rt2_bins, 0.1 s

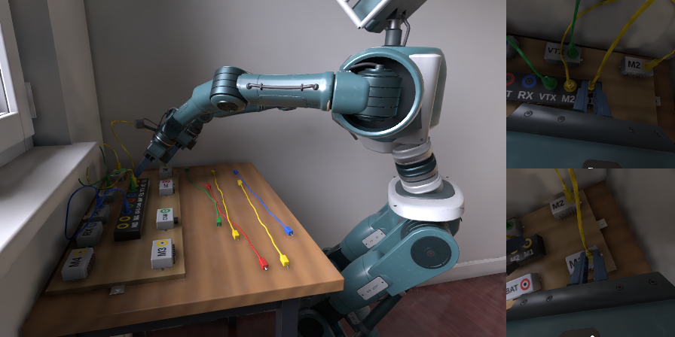R 723 18 827, 57 28 -77, 42 -91 -1, 11. L 717 181 826, 56 31 -76, 49 -87 0, 11. Base. Camera 23 972 1155, 35 -89 -30, -93 -37 0

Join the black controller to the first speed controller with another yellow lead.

0 128 128 126 128 128 128 255 128 128 126 128 128 128 255 128 128 128
